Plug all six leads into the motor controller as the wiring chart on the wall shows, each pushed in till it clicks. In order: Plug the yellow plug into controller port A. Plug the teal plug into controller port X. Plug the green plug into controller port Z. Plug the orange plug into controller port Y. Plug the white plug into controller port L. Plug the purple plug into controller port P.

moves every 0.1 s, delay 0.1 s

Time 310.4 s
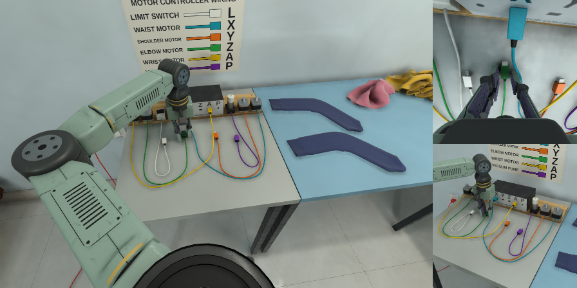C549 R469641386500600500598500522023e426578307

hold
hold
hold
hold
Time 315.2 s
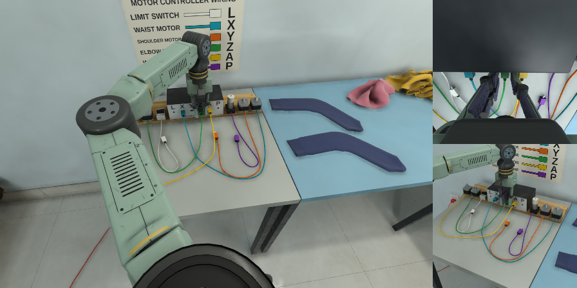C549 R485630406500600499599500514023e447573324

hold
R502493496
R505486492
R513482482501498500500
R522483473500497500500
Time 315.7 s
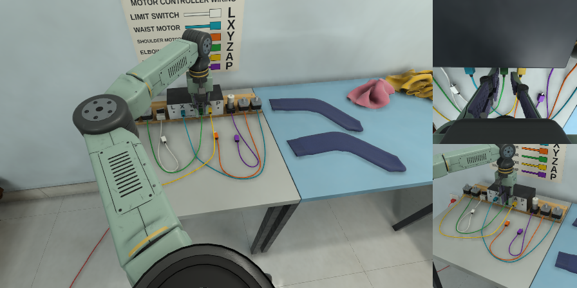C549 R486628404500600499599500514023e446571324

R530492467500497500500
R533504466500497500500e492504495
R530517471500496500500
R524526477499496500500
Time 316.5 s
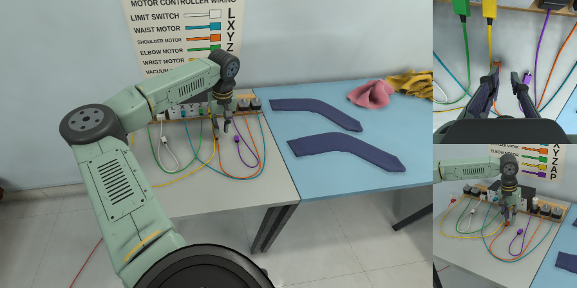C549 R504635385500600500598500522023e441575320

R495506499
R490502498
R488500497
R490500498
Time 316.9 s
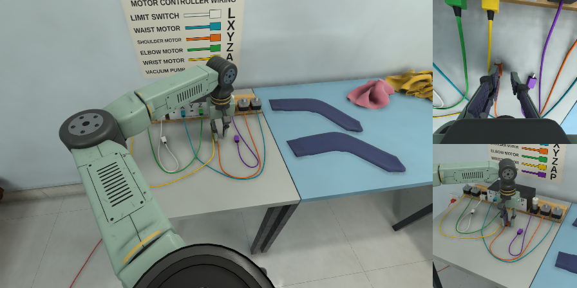C549 R502639384500600500598500522023e439577319

R495500499
hold
hold
R500504500
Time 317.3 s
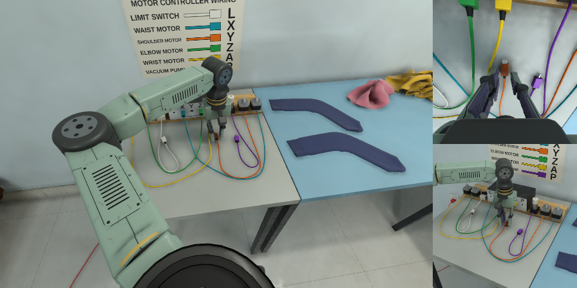C549 R499639384500600500598500522023e438577318

R499507500
R500507500
R500504500
R500502500
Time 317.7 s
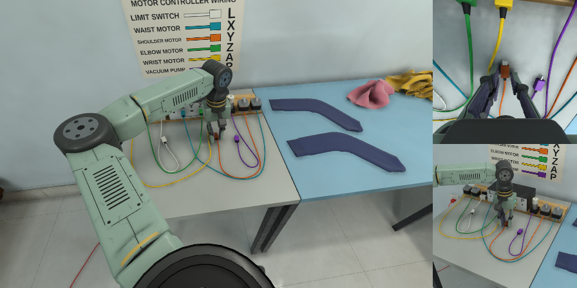C549 R499641384500600499598500522023e438578318

hold
R500500500500500500477
hold
hold
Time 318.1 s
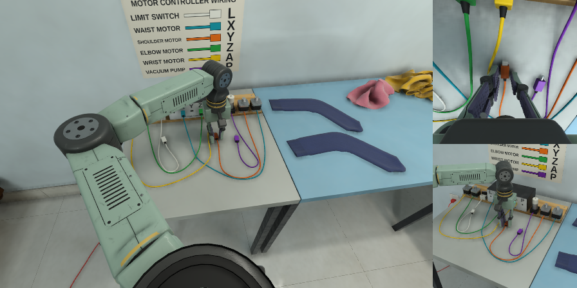C549 R499642384500600499598500522020e438578318

hold
hold
hold
hold
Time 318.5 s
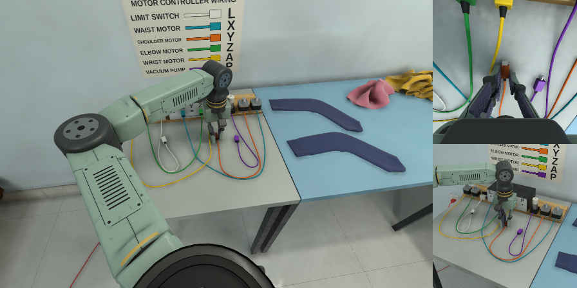C549 R499642384500600499598500522015e438578318

hold
R500491500
R499479500
R496464502500502500500
R490455506500503500500
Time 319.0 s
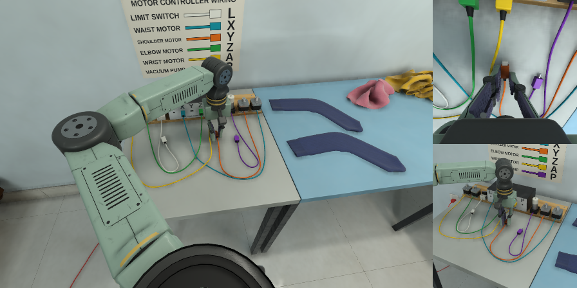C549 R499638384500600500598500522015e437576317

R477460514500503500500
R464473521499503500500
R459494525499503500500
R462509526500503500500
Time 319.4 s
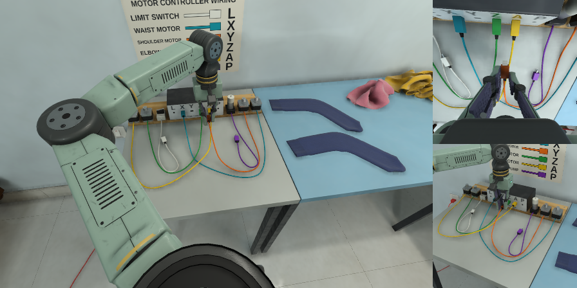C549 R490622389500600499598500518015e437568317

R472519523500502501500
R481521519500502501500
R490518513501501501500
R496512508
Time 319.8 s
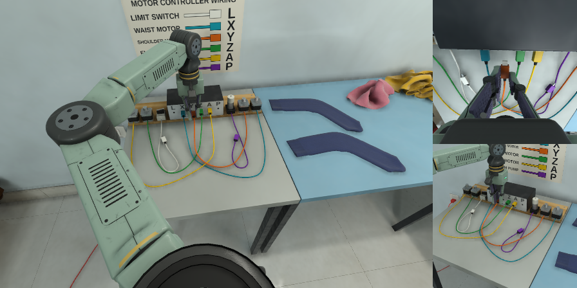C549 R477628399501600498599500514015e439571318

R499507504
hold
hold
hold
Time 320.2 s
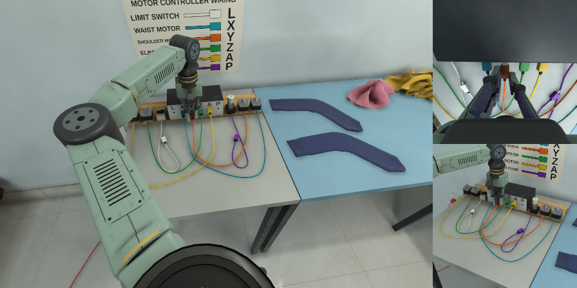C549 R476631401500600499599500514015e440573319

R500500502
R500500505
R500500506
R500500505
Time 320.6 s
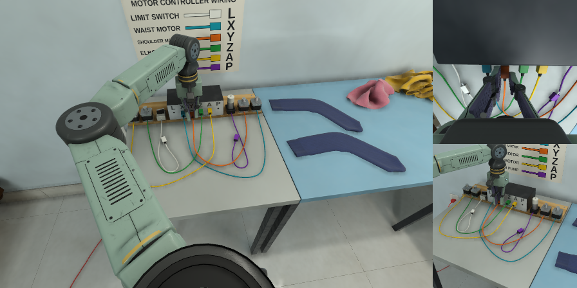C549 R476631402500600499599500514015e440573320

R499500505
R499500505
R499500506
R499500508
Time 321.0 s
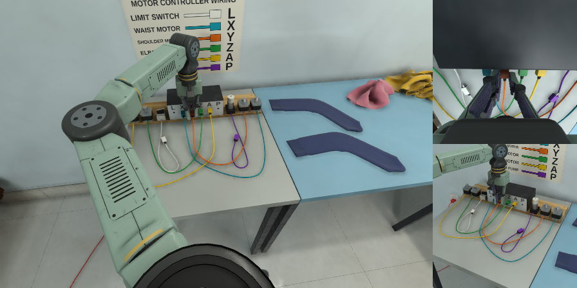C549 R476631404500600498599500514015e442573321

R499500508
R499500508
hold
hold
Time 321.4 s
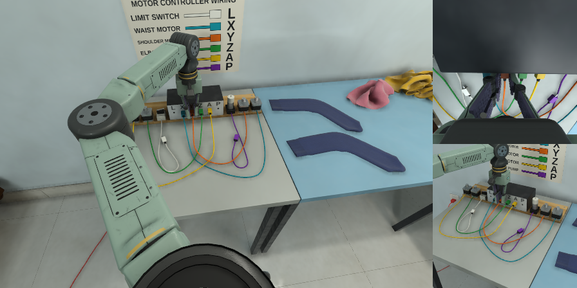C549 R476631405500600497599500514015e444573323

R499500503
R499500500
R500500499
R500500499
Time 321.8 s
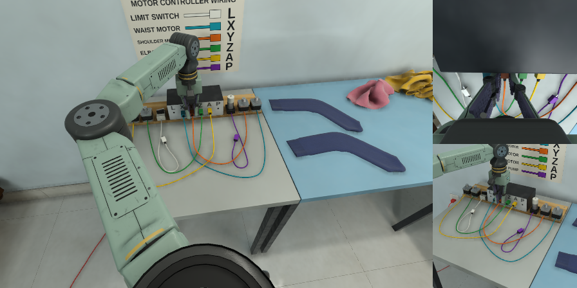C549 R476631405500600499599500514015e443573322

R500500499
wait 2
R500500499500500500514
R500500499500500500508
hold
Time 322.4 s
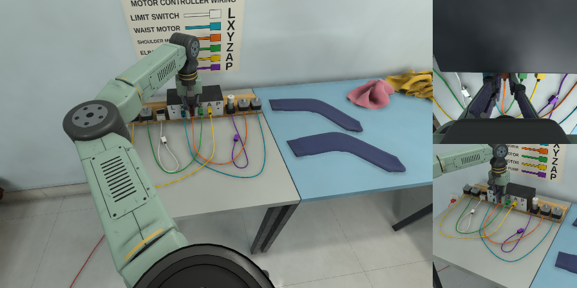C549 R476631405500600499599500514016e443573321

hold
hold
hold
R500493497
R498486492
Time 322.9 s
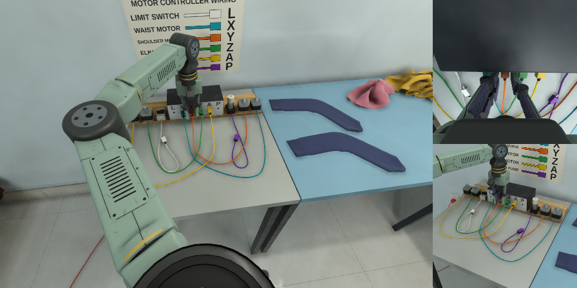C549 R476631405500600499599500514023e442573321

R488484482500496500500
R476488472500491500500
R468498467500488500500
R465508466500487500500e466507465
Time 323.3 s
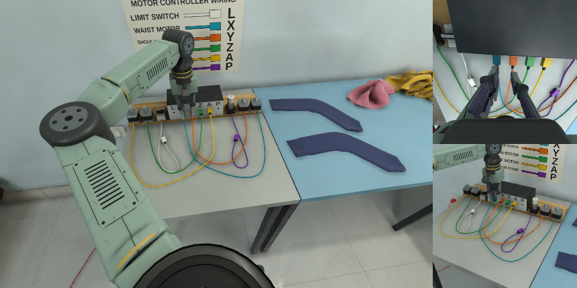C549 R471625398500600500598500520023e435570315

R466516467499487500500
R470518472499489500500
R476518478499491500500
R482516484500494499500
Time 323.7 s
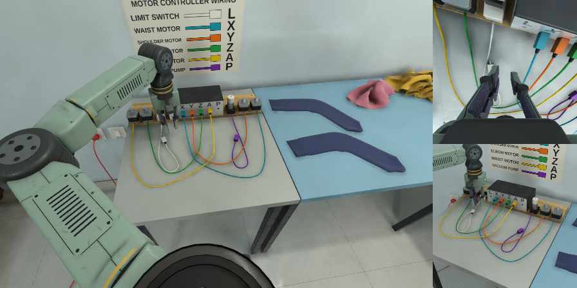C549 R457631384500600500593500538023e422573301

R489513490
R494511495
R498506499
hold
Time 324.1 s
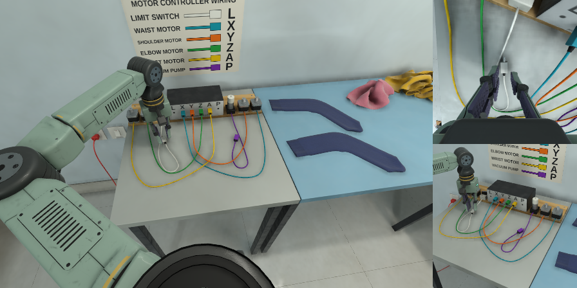C549 R452637379501600500591499542023e418577295

hold
R500504500
R500509500
R500510500
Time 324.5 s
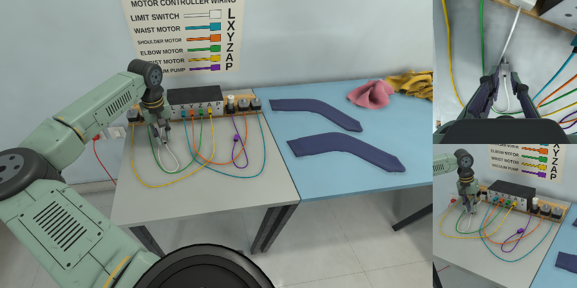C549 R451638379500600500591500542023e418577295

R500509500
R500507500
R500505500
hold
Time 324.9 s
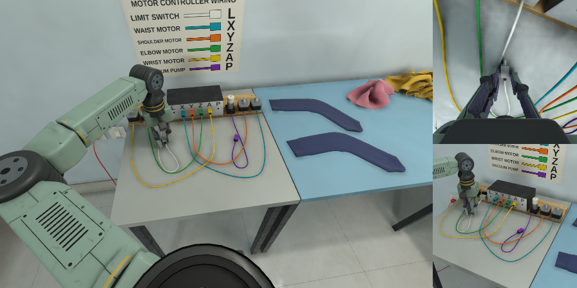C549 R451642379500600500591500542023e418579295

hold
R500501500500500500477
hold
hold
hold
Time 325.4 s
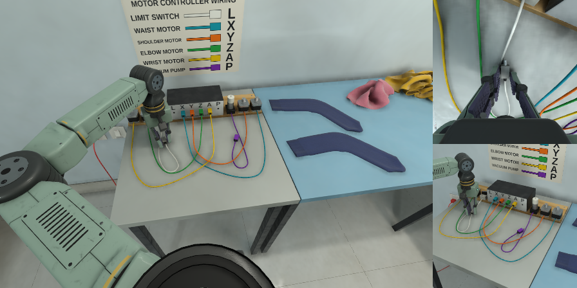C549 R451642379500600500591500542017e418579295

hold
hold
R500500500
hold
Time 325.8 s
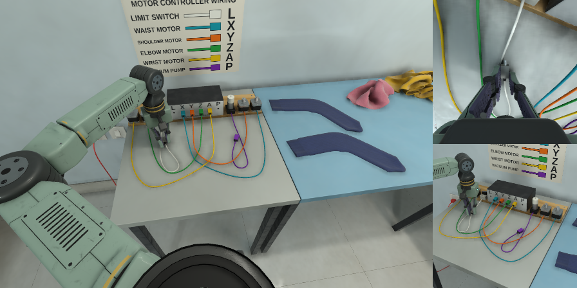C549 R451642379500600500591500542015e418579295

hold
R501495503
R504489506500502500500
R508484514500507501500
R512482522500512501500
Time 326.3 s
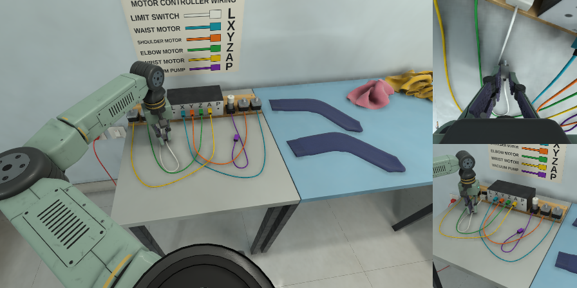C549 R452639381500600500592500540015e419578296

R514483528499515500500
R513487528500514500500
R510491525500511500500
R506494520501508500500
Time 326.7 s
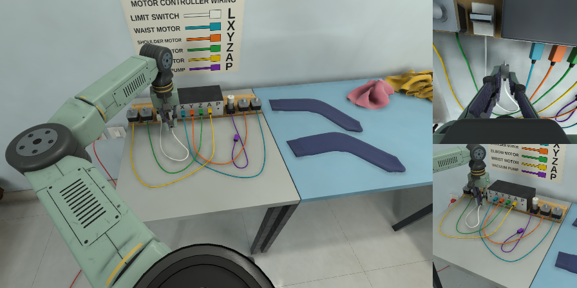C549 R458632392500600499598500521015e427574307

R503496515501505500500
R501498510
hold
hold
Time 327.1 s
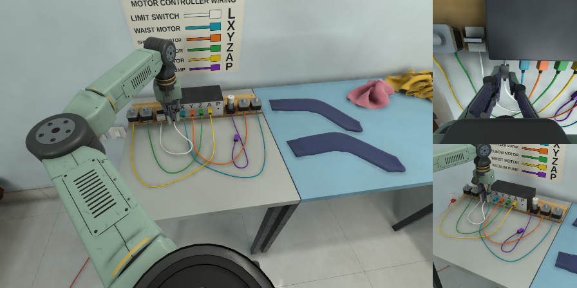C549 R459631398500600499599500515015e432573312

R500500500
hold
R500500501
R499500503
R499500505
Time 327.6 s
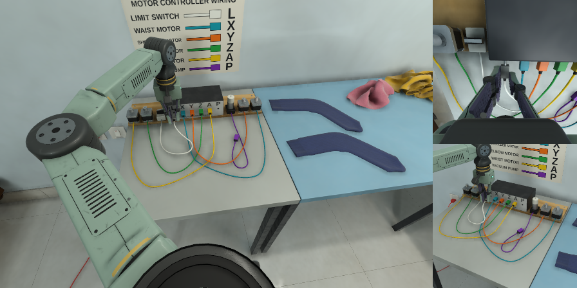C549 R459631398500600500599500515015e432573312

R500501505
R500501505
R499500506
R499500507
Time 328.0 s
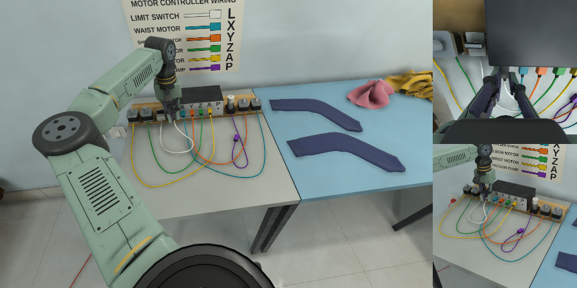C549 R459631400500600499599500515015e434574314

R499500507
R499500508
R499500509
R499500508
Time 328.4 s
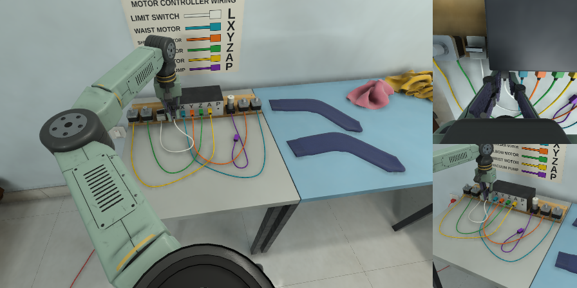C549 R459631402500600498599500515015e436574316

R499500506
hold
hold
R499500503
R500500501
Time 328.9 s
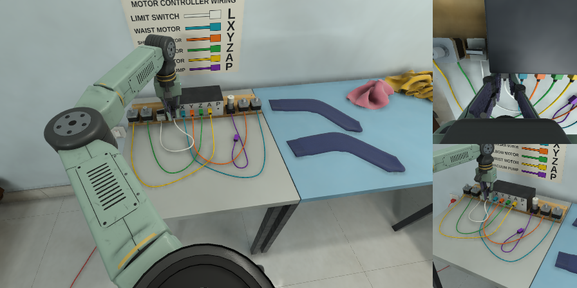C549 R459631403500600498599500515015e437574317

R500500499
R500500499
R500500499
hold
